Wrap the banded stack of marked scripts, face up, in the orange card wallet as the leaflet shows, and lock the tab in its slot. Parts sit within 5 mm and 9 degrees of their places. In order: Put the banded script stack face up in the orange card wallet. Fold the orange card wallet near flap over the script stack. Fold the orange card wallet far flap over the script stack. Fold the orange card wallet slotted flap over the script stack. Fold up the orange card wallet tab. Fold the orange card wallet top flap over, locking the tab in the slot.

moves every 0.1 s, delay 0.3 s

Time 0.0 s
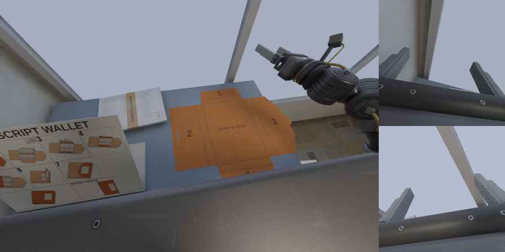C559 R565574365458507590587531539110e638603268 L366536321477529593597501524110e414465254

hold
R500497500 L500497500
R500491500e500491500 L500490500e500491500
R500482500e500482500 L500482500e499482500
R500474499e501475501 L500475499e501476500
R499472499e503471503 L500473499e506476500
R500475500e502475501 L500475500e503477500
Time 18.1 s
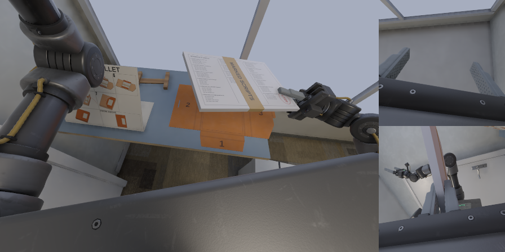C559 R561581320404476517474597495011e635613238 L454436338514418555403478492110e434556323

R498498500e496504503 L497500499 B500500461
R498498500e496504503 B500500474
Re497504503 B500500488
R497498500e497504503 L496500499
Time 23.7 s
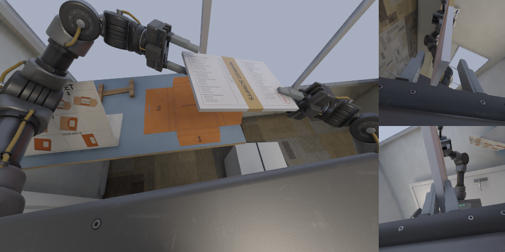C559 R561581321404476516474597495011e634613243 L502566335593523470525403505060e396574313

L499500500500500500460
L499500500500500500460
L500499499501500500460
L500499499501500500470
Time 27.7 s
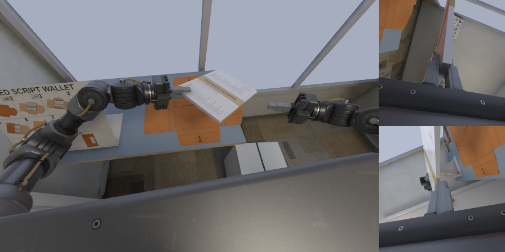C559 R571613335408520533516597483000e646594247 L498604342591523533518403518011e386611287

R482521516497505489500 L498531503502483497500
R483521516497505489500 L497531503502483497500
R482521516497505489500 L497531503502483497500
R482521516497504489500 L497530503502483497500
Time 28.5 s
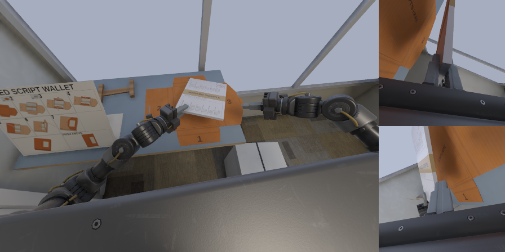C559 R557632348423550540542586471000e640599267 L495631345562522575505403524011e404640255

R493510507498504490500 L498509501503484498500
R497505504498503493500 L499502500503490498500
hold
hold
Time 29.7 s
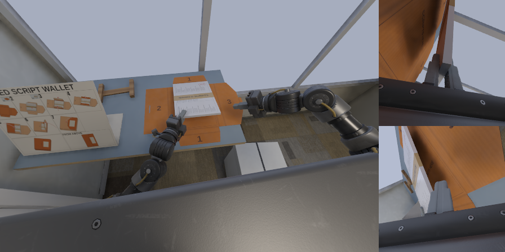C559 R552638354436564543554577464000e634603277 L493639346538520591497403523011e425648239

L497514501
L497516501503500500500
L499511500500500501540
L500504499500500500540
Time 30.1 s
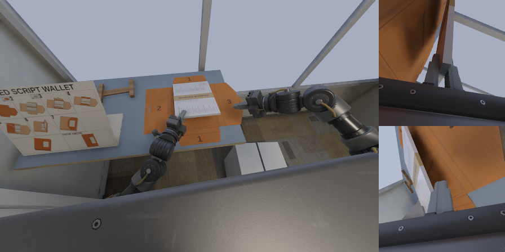C559 R552638354436564543554577464000e634603277 L492643347538519591497402522011e423648239

L500501499501500500540
L500500499501500500533
hold
hold
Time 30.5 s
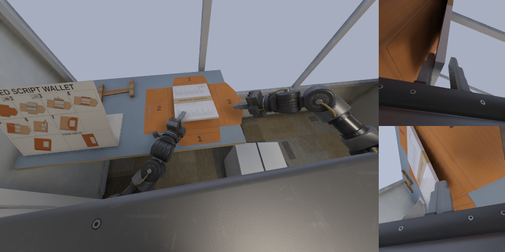C559 R552638354436564543554577464000e634603277 L492645347537519591498402522041e423648238

L500500500499500500500
L500503501493500499500
L499505502486500498500
L499507503483500498500
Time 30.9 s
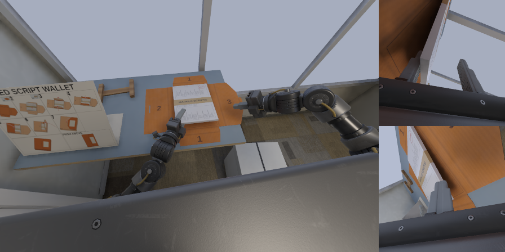C559 R552638354436564543554577464000e635603277 L492646347537519591498402521060e423648238

L500507503482501498500
L500508502482500498500
L500507502482500498500
L500508501482500498500
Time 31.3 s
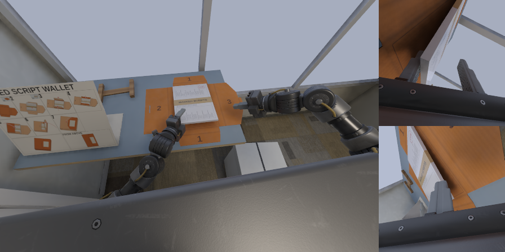C559 R552638354436564543554577464000e635603277 L492648348538535586496408539060e424647241

L499507500483500498500
L500505496489500499500
L500502492
L501500488
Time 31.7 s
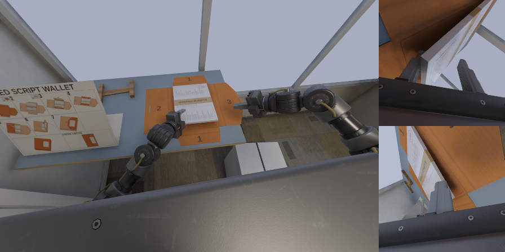C559 R552638354436564543554577464000e634603277 L492652348539554574493421561060e424646248

L502498486
L502499485499500500500
L502500485
L501500485
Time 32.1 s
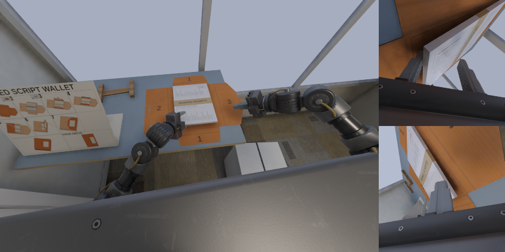C559 R552638354436564543554577464000e635603277 L492652344540559571493425566060e425646248

L501498486
L501491487
L501481490
L501470495e509500505
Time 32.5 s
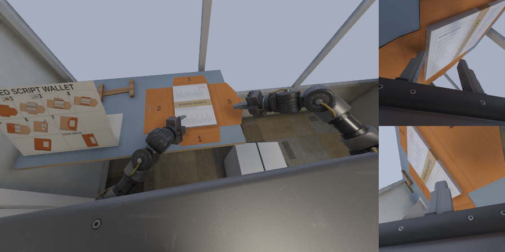C559 R552638354436564543554577464000e634603277 L493652339540559570493426567059e424647245

L501464498e519500506
L500475500e517500504
hold
L499499501
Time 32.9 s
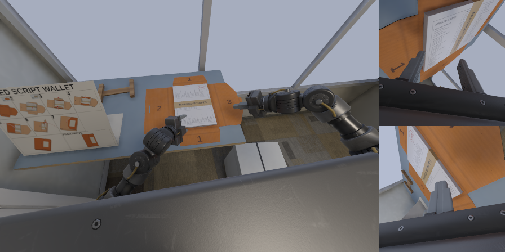C559 R552638354436564543554577464000e635603277 L493641335540559570493426567059e427647245

hold
hold
L501500499
hold
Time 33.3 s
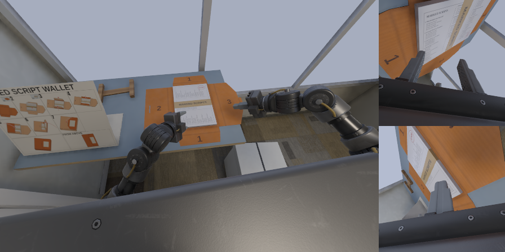C559 R552638354436564543554577464000e635603277 L493638336540559570493426567059e430647246

hold
hold
hold
hold
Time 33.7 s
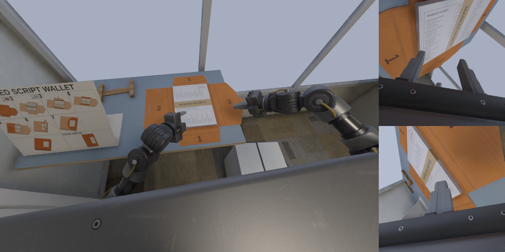C559 R552638354436564543554577464000e634603277 L493639335540559570493426567059e429647246

L500500501
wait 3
R497503494495495496500 L500501504503505505460
R494506488491490491500 L500502508506510511460
R491508484489488488500 L501504513507512513460
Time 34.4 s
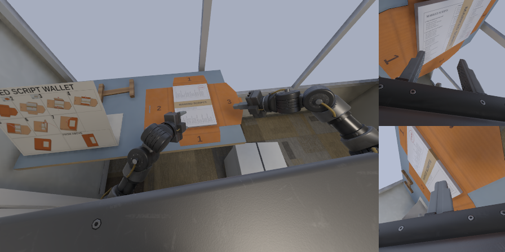C559 R552638354436564543554577464000e634603277 L493639336540559570493426567059e429647246

R490510480488488488500e489486534 L500504517506512513460
R490510478488488489500e490481534 L501504518506512513460
R490510477489488489500e488481534 L502504518507512514500
R489510476489488489500e484483534 L502505519507512514500
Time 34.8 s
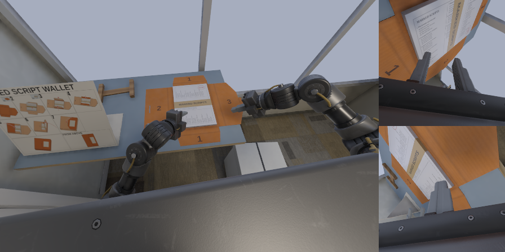C559 R549642347441578523569563464000e631599289 L493640341540560569516421559026e432646249

R489510476488488488500e480484535 L501505520506512513500
R490511477488488488500e477485534 L500505520506513513500
R490511477488488488500e475486533 L501504519506513513500
R491511478489488489500e473484533 L501504519507512513500
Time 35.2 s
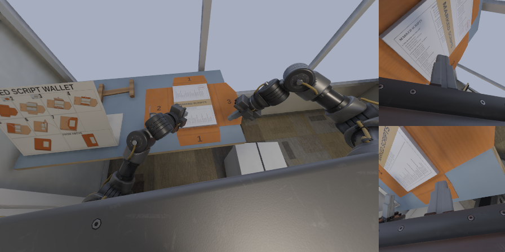C559 R544646338453588500583545468000e625592303 L494642349540561568541421546000e430643259

R492512480489488489500e471481533 L501505519507512514500
R493512482488488488500e468480532 L501505519507512514500
R495512484488488488500e464480531 L501504519506512513500
R497512486489488489500e463484527 L501504519506512513500
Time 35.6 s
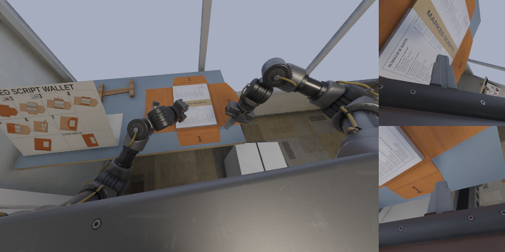C559 R540651329469593479594526477000e615585317 L495644357541562567563428529000e425639269

R499511488489488489500e459484526 L501504519507512513500
R500510490489488489500e455484525 L501504519507512514500
R501509493489488488500e452486522 L501505520506512514500
R501507495489488488500e449487519 L501505520506512513500
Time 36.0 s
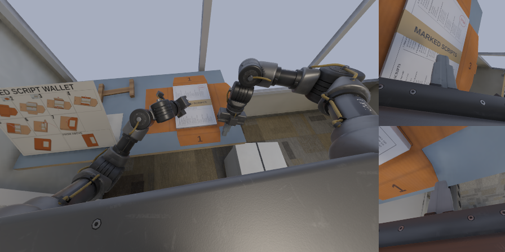C559 R539656323489591459599508491000e599578328 L495646365540564566579439510000e421632279

R502506496489489489500e450487515 L501505519507513513500
R501504497494493493500e467490509 L500505518507512513500
R500504498e486494503 L501505519507512514500
L502506518506512514500
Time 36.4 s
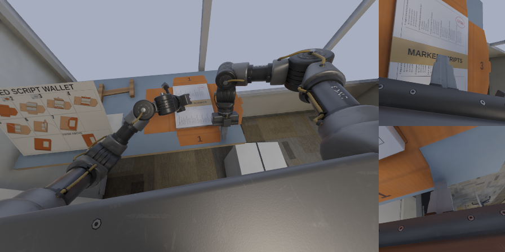C559 R539659321509584447600493506000e584574335 L496648372539565565588454493000e420627286

L502507517506512513500
L501508515507513513500
L500508512507512513500
L500508509506512514500
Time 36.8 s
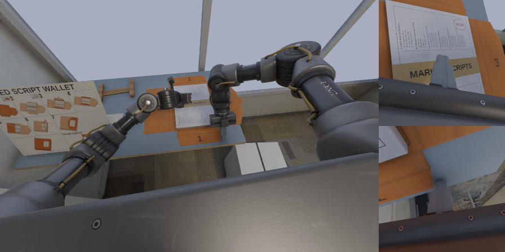C559 R539660320515582444599489510000e575571338 L496651381538566565593476471000e419618296

L500508506506511513500
L500506504504507508500
L499506503
L500507502500501500500
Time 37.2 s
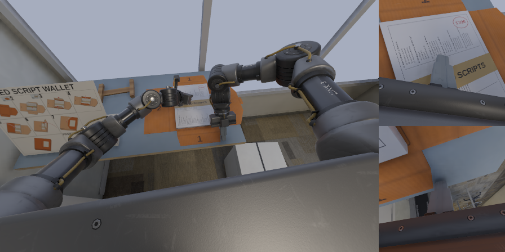C559 R539660320515582444599489510000e576571338 L497654385536567565589497454000e419612301

L500509500
L500509499
L500508499
hold
